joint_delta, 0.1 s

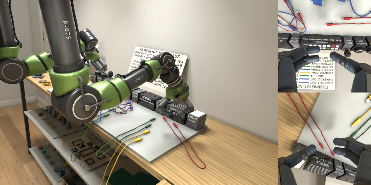R joints 0 2 107 -26 -75 -127, 545 -258 98, 14 9 -99, -63 77 -2, 36, tips 0 -27 129, 12 26 131, -12 26 131. L joints -6 -5 122 -43 -86 -83, 536 257 181, 57 0 -82, 5 100 3, 20, tips 0 19 130, 12 -18 131, -12 -18 131. Torso joints 727. Base. Camera -97 -672 447, 68 66 -33, 71 -70 7

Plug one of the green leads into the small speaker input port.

R539514433539568364501t500500500i500500500m500500500 L500500500500500500501t500500499i500500500m500500500 B500500500
